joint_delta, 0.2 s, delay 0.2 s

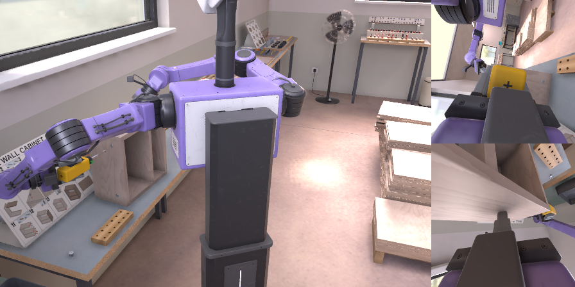R joints 105 -8 81 83 107 45 -29, 359 293 1118, -10 67 -73, -99 -16 -1, 0. L joints 81 134 59 94 109 145 -98, 116 479 1056, 28 -96 -1, 0 1 -100, 46. Torso joints 828. Base. Camera -1077 370 1663, 87 -26 -42, -29 -96 1

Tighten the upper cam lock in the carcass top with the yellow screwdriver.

R494491492489501507494500 L503495499495504499505490 T499 B500500500
